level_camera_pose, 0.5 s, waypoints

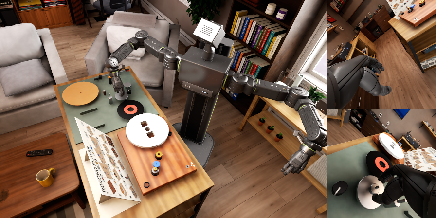R -228 991 1079, 0 100 0, 48 0 -88, 37, tips 13 14 104, 20 64 106, 6 64 105, -8 33 56, -18 33 50. L 639 891 493, 0 100 0, 73 0 68, 43, tips 12 -12 104, 20 -67 105, 5 -67 105, -8 -34 56, -18 -33 50. Base. Camera 1067, 4 73 69, 100 -6 0
R443748520500600500548500412037t500500500i500500500m500500500r500500500l500500500 L660723373500600500573500568043t500500500i500500500m500500500r500500500l500500500 B500500500

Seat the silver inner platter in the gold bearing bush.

R443753520500600500548500412036t500501500i500498500m500499500l500500499
